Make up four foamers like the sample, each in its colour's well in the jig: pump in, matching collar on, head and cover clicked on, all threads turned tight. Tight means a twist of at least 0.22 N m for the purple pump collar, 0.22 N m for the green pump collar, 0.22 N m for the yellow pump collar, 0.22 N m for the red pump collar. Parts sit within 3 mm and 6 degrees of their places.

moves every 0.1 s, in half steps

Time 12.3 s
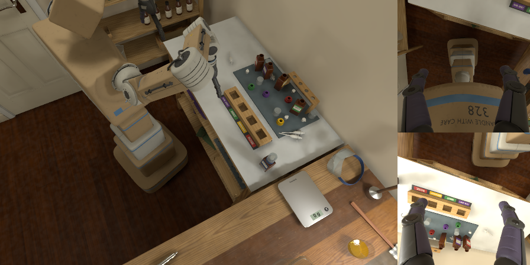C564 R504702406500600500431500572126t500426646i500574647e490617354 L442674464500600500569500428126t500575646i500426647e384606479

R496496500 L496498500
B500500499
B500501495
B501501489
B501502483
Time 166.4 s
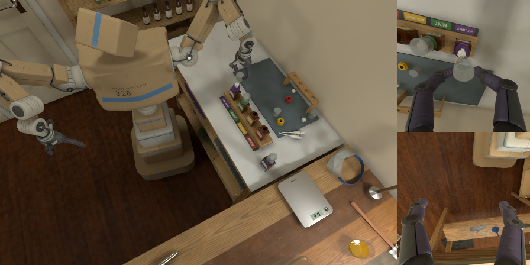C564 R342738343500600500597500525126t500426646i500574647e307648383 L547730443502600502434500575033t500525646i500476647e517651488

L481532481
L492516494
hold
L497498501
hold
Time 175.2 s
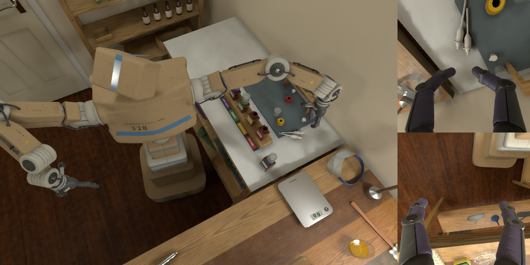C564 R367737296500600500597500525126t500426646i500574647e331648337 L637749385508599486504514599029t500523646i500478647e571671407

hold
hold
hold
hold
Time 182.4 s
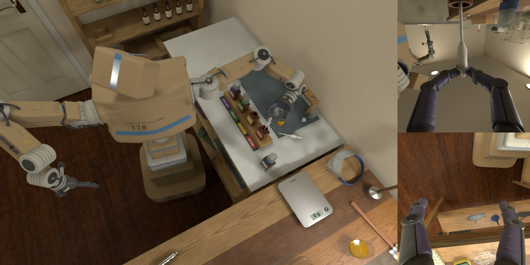C564 R367737296500600500597500526126t500426646i500574647e331648336 L579729378434495425575501434007t500511645i500487645e565700444

L497542501
L497536501
L496528503
L496514503
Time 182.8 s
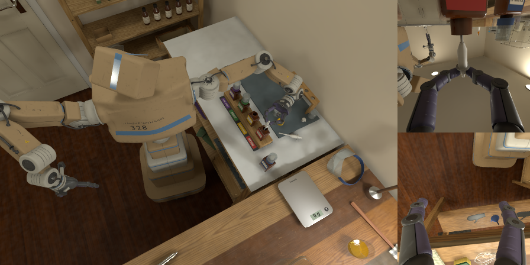C564 R367737296500600500597500526126t500426646i500574647e331648336 L579737378434495425575501434007t500511645i500487645e567704442

hold
L497498501
hold
hold
L497514501
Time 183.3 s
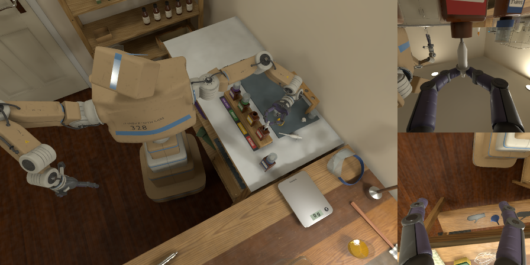C564 R367737296500600500597500526126t500426646i500574647e331648336 L579737378434495425575501434007t500511645i500487645e567704441

L497530501
L497538501
L497536501
L497530501
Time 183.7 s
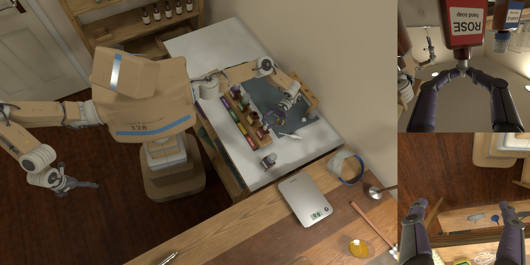C564 R367737296500600500597500526126t500426646i500574647e331648336 L579746378434495425575501434007t500511645i500487645e569708438

L497522501
L497516501
L499510502
hold
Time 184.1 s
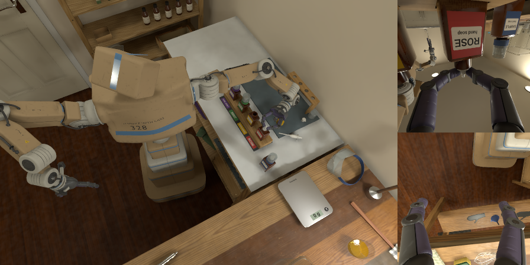C564 R367737296500600500597500526126t500426646i500574647e331648336 L579749378434495425575501434007t500511645i500487645e569710436

L497498501
hold
hold
L496496503t500494497i500510496
L495494504t500498499i500504499
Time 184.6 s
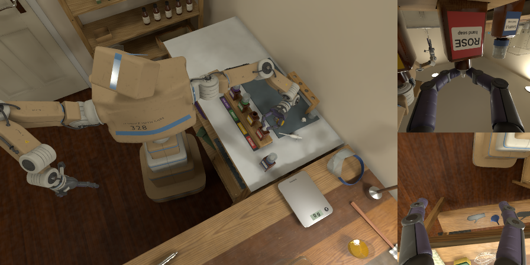C564 R367737296500600500597500526126t500426646i500574647e331648336 L579749378434495425575501434008t500511645i500487645e569710436

L495492504t500501500i500499500
L496490503t500503500i500497500
L500480500t500505500i500495500
L509470500504500502500t500514500i500487500
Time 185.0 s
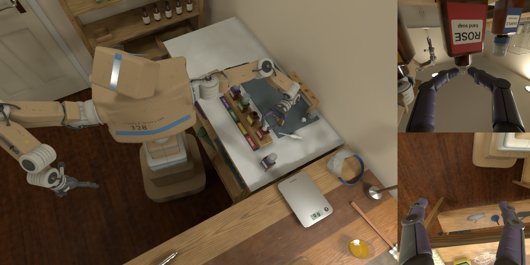C564 R367737296500600500597500526126t500426646i500574647e331648336 L579747378434495425575501434016t500516645i500483646e569709437

L530480502516500504500t500512501i500490501
L551498502532500508500
L558508501554498513500
L555512499570494517500
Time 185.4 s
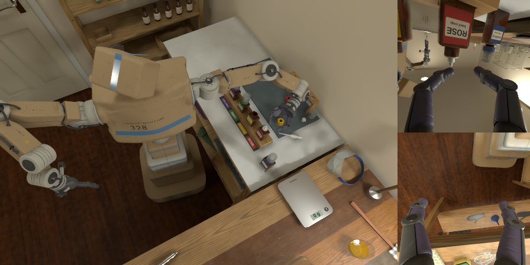C564 R367737296500600500597500526126t500426646i500574647e331648336 L590747379434513426575525438035t500526646i500474647e573705430

L552514500581488518500
L552514500583480519500
L549514501578474514500
L546514499570472512500
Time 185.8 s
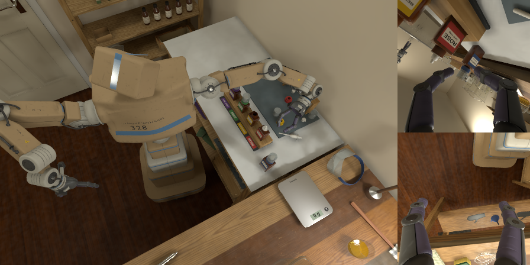C564 R367737296500600500597500526126t500426646i500574647e331648336 L601752379441547435576560475035t500526646i500474647e574698426

L544512498565468509500
L544514498564464507500
L545514501565458505500
L547518500568452504500
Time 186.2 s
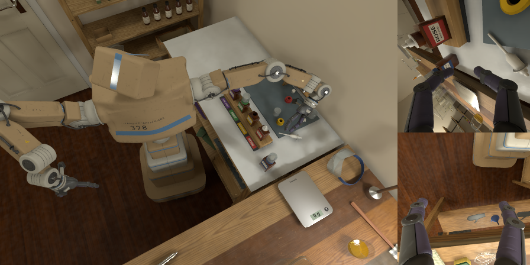C564 R367737296500600500597500526126t500426646i500574647e331648336 L611756378453572449572564525035t500526646i500474647e575692420

L551520497570444500500
L551524497568438495500
L553524498566432490500
L553526498559434486500
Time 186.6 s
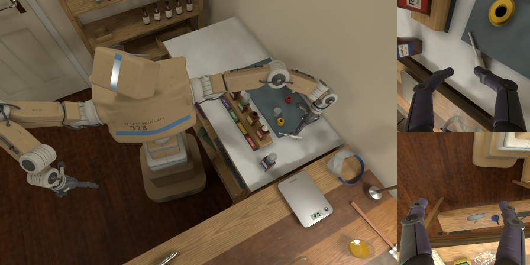C564 R367737296500600500597500526126t500426646i500574647e331648336 L623762378475593473550537579036t500526646i500474647e575684407

L556530498552436482500
L547534497535454485500
L534534500519476490500
L519524503506490497500
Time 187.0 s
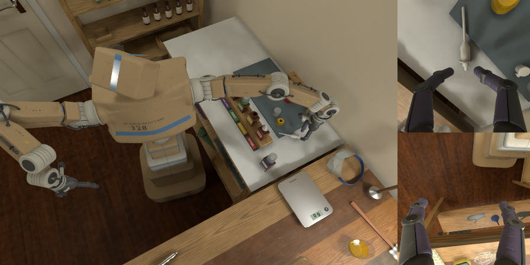C564 R367737296500600500597500526126t500426646i500574647e331648336 L633770377488599489528514595036t500526646i500474647e576689396

hold
hold
hold
hold
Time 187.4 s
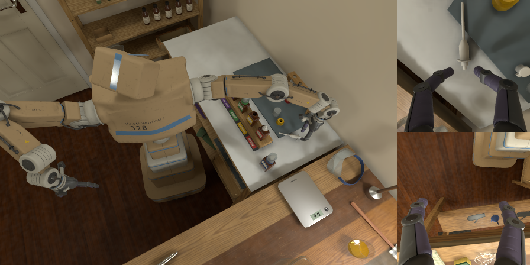C564 R367737296500600500597500526126t500426646i500574647e331648336 L633771378488599489527514595036t500526646i500474647e576691395

hold
hold
L496494503
hold
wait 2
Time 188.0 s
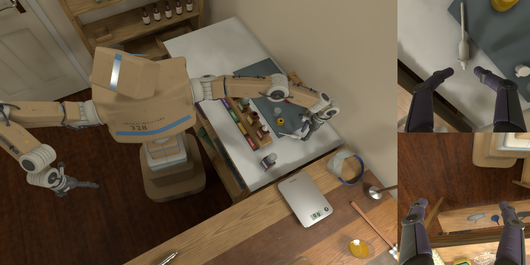C564 R367737296500600500597500526126t500426646i500574647e331648336 L633771378488599489527514595036t500526646i500474647e576691395

L493514501t500494500i500505500
L488528501499500497500
L488534501t500494500i500505500
L492526498t500494500i500505500
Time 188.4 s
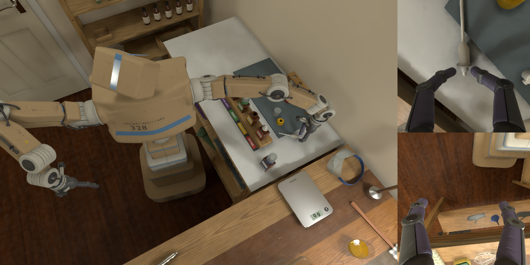C564 R367737296500600500597500526126t500426646i500574647e331648336 L632777377489599489527514595024t500520646i500479647e576691396

L496516500t500494500i500505500
Lt500494500i500505500
L496496503500500500500t500494500i500505500
Lt500494500i500505500
